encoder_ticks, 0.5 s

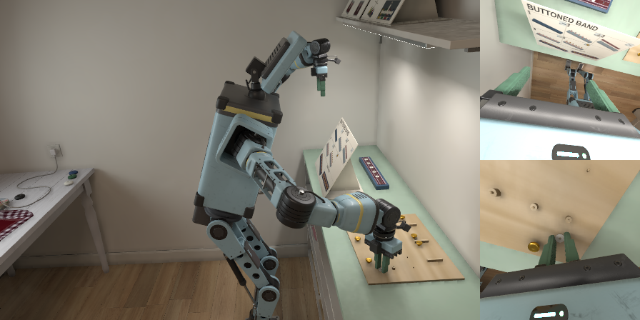R joints 76 66 -76 90 -103 74 -10, 460 -451 820, 0 0 -100, 56 -83 0, 17. L joints 148 62 -92 107 118 -115 51, 379 338 1249, 0 0 -100, 0 -100 0, 110. Torso joints 462. Base. Camera 128 -1514 1670, -9 92 -37, 99 5 -10
2918,2804,1185,3076,876,2891,1933,17,3735,2754,1003,3264,3394,740,2626,110,462,0,0,2048

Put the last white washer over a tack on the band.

2942,2822,1201,3106,890,2931,1939,12,3735,2754,1003,3264,3394,740,2626,110,462,0,0,2048
